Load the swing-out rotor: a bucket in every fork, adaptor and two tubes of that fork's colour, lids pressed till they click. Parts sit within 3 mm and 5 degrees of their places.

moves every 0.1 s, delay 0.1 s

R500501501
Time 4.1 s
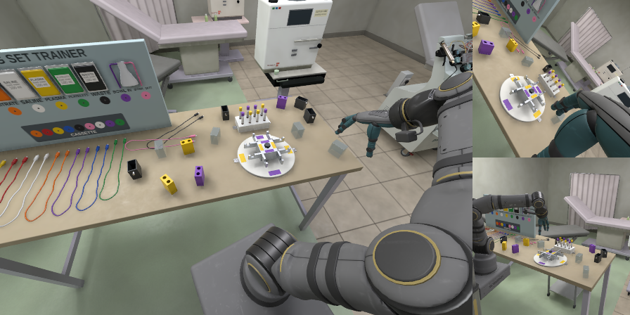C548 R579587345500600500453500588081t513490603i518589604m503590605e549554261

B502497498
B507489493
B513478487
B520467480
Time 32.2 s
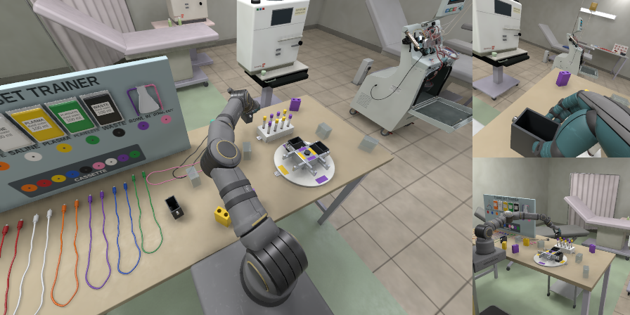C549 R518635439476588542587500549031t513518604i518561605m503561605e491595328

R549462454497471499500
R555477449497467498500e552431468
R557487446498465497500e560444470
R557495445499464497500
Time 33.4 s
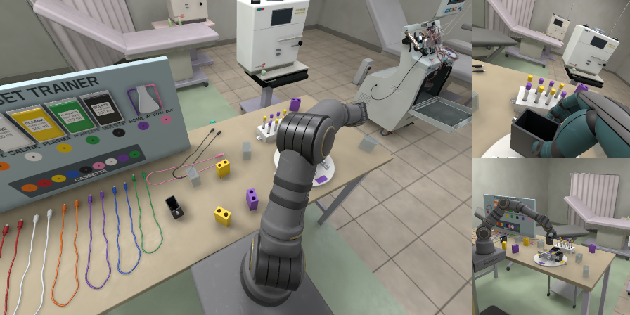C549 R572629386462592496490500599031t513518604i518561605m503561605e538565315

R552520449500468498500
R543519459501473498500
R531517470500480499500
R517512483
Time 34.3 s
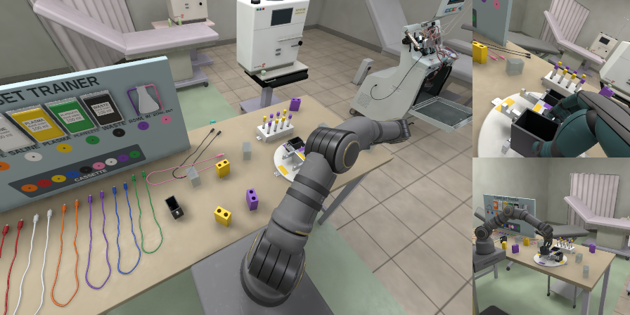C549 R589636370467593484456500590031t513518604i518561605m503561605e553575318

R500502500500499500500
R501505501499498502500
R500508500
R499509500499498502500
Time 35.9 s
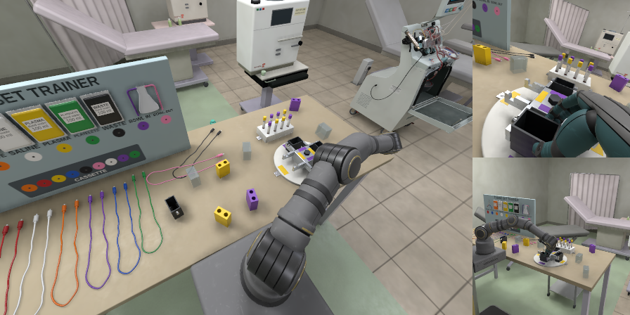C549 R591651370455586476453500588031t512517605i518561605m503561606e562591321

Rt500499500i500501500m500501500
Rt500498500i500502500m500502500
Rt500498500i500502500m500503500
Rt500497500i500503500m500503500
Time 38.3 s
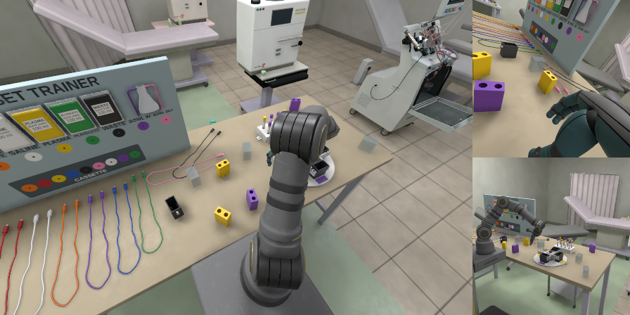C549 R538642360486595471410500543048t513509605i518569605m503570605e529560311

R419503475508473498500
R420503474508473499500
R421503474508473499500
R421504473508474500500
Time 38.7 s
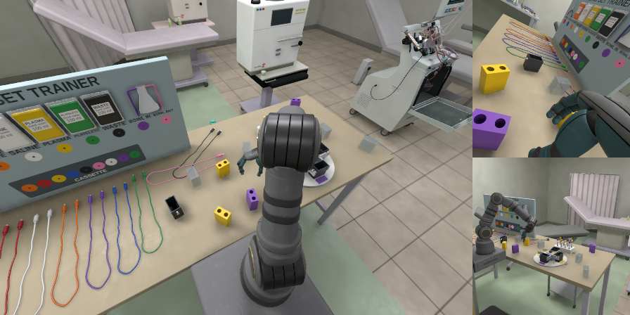C549 R512643352497597477401500514048t513509605i518569605m503570605e521554301

R421504472508474500500
R422504471508474501500
R422504470507474502500
R423504469507475503500
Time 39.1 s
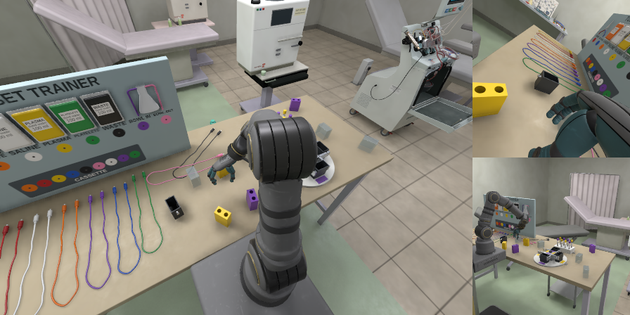C549 R484644343503599487402501481048t513509605i518569605m503570605e516551295

R423505469507475503500
R425506469507476504500e476505500
R429506469506477504500
R442507474505481504500
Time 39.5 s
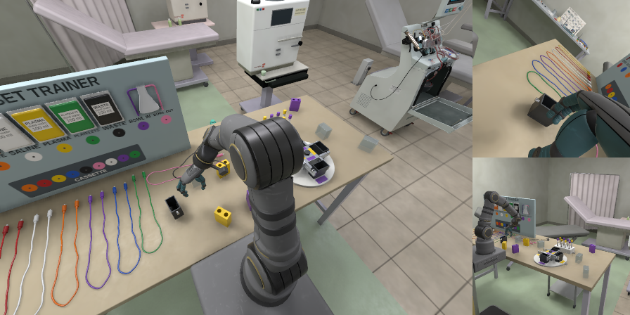C549 R462645334503600495409501458048t513509605i518569605m503570605e511552295

R457507480504486503500
R475505489
R488504495501496501500
hold
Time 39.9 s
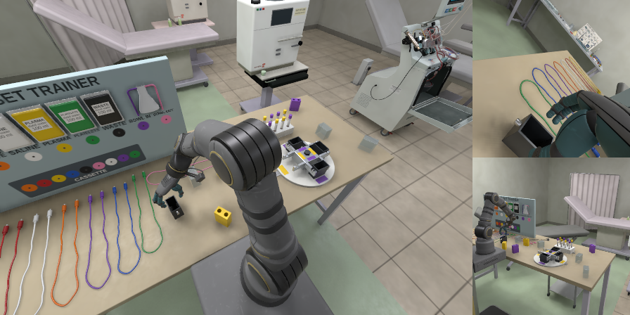C549 R445647327501600500419501442048t513509605i518569605m503570605e504554296

hold
hold
hold
R502508501
R504516502500501501500
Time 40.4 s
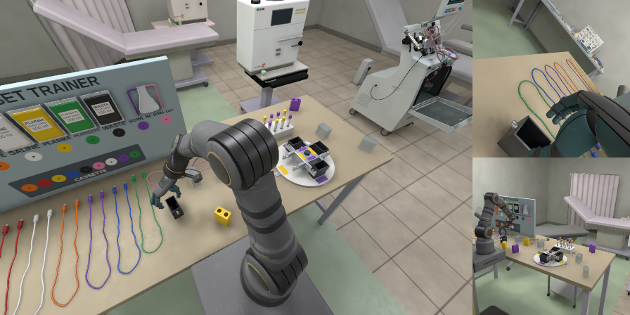C549 R445647327500600500419500441048t513509605i518569605m503570605e504554296

R504522502
R502522501t500502500i500497500m500497500
R501516500t500508500i500492500m500492500
R500510500t500511500i500488500m500488500
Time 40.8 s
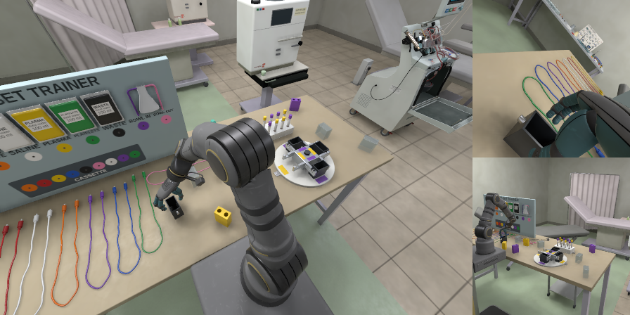C549 R446653327499600500419500442048t513509605i518569605m503569605e503556299

Rt500511500i500489500m500489500
Rt500504500i500494500m500495500
Rt500504499i499498499m500500499
Rt501511497i499495498m500498498
R501502501t501517496i499491497m500496498
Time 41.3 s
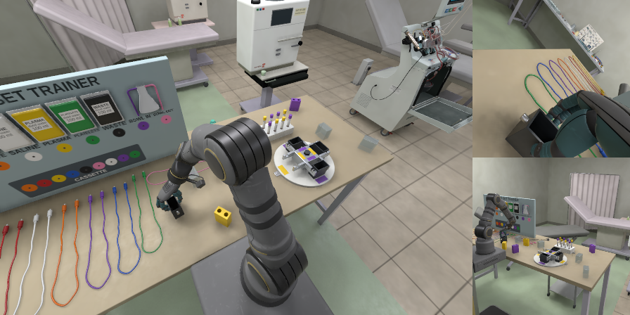C549 R446655327499600500419500442032t513516604i518560605m503561605e502556300

Rt501517496i500490498
Ri500489498m500494499
R500500500
R500491501
R501479503
R506464511499501499500
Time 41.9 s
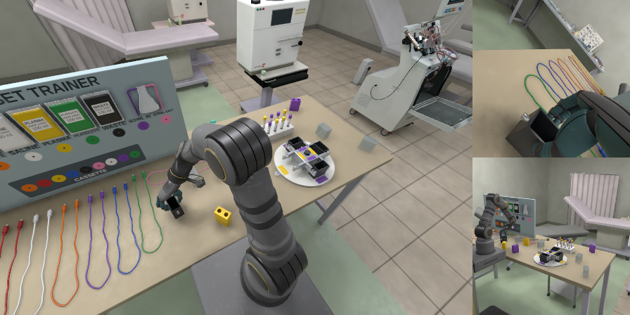C549 R446653327499600500419500442031t513517604i518560605m503561605e503556299

R511455521499502499500
R519456537498504498500
R525461550497505497500
R530471561496505497500
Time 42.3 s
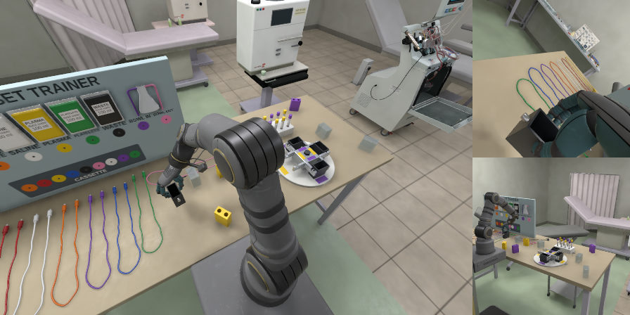C549 R449640335501600499417500444031t513517604i518560605m503561605e506554296

R533479566495505497500
R535486568495506497500
R536491569495506497500
R535494568496506497500
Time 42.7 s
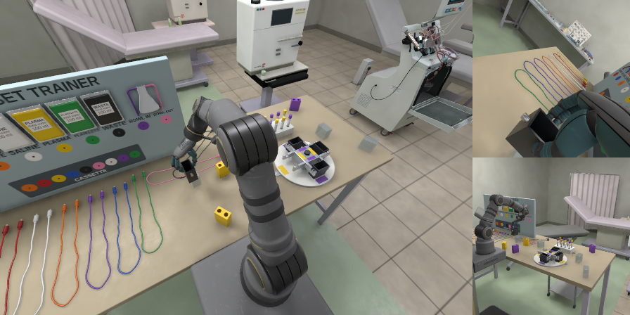C549 R461632358504600492414500450031t513517604i518560605m503561605e506560308

R533497564496505497500
R527498553497504498500
R520500539498503499500
R512500523
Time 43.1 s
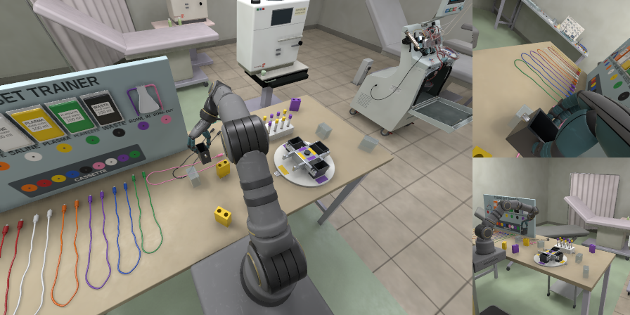C549 R470631375506599488411500454031t513517604i518560605m503561605e506569319

R506501511
hold
hold
hold
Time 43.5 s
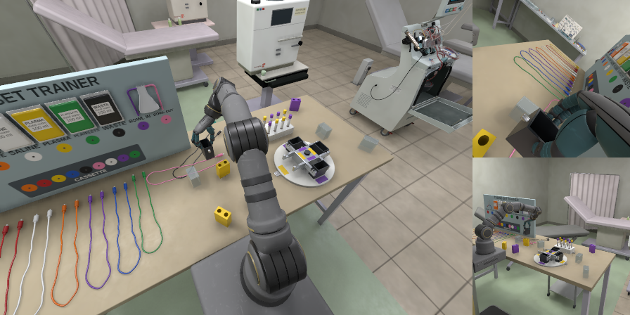C549 R472631379506599488411500455031t513517604i518560605m503561605e507574324

hold
B497495500
B493487500
B487476500
B482467500
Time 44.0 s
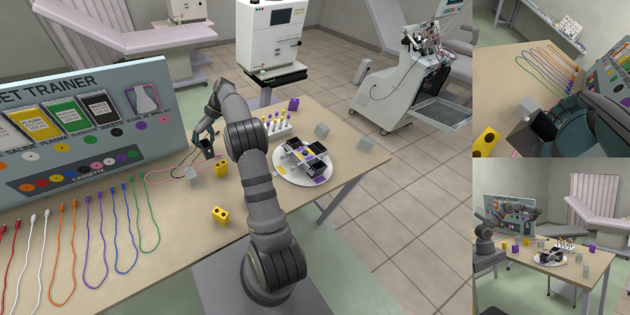C549 R476628383506599488411500455031t513517604i518560605m503561605e510570328

B478459500
B474452501
B471446501
B468442500
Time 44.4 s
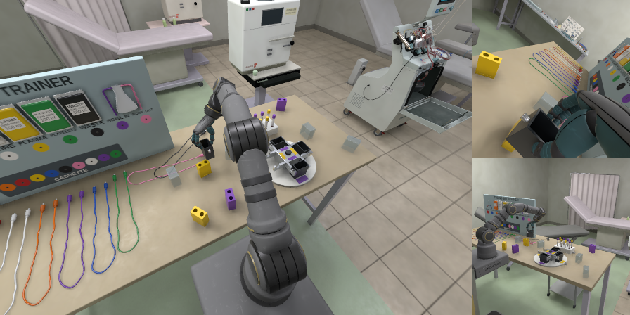C549 R478634382506599488411500454031t513517604i518560605m503561605e513576327

B467439500
B466438500
B467439501
B468442500
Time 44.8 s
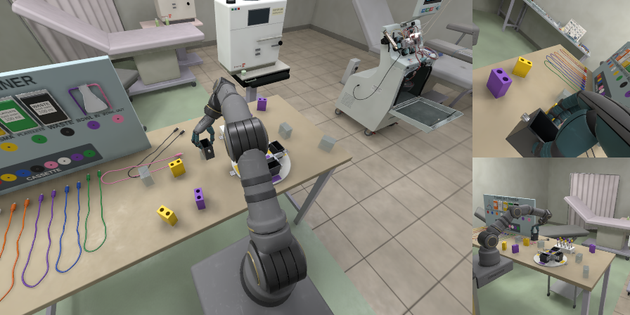C550 R477631379506599488411500454031t513517604i518560605m503561605e512573324

B470445500
B473450500
B477457501
B482466501
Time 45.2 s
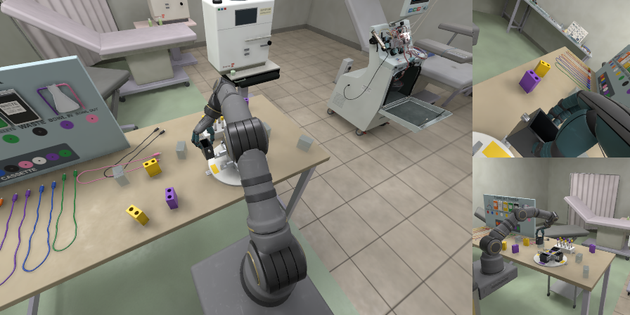C549 R469630379506599488411500455031t513517604i518560605m503561605e502573324

B486475500
B491484500
hold
hold
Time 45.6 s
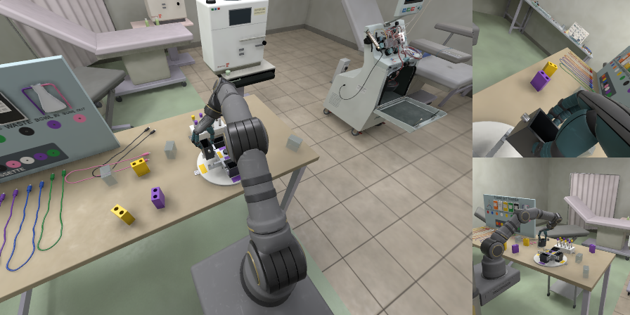C549 R472630381506599488411500455031t513517604i518560605m503561605e507572326

hold
hold
R501502500
R501510502
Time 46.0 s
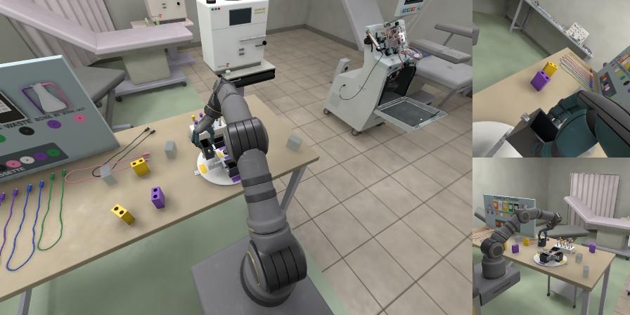C549 R472630381506599488411500455031t513517604i518560605m503561605e507572326

R502519503499500501500
R502522504
R501519503
R499513502
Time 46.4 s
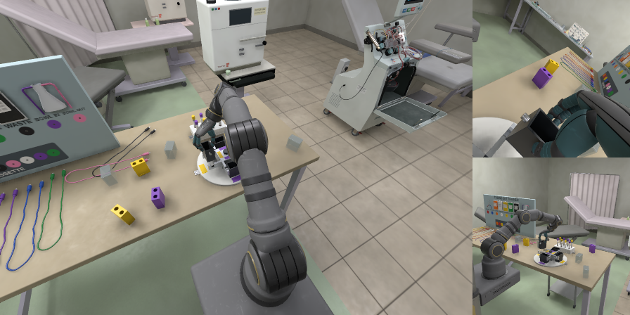C549 R473635382505599487411499455031t513517604i518560605m503561605e507574328

R499509502
R499508502501500501500
R500508501503500501500
R501509499505500503500
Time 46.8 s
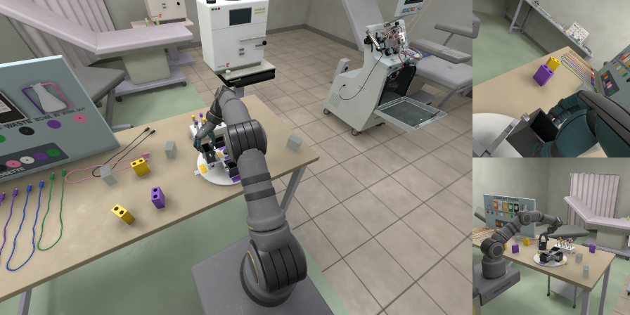C549 R472638383505599488411499455031t513517604i518560605m503561605e507575329

R502511496507500504500
R503515494509500504500
R503520494509500504500
R502522495
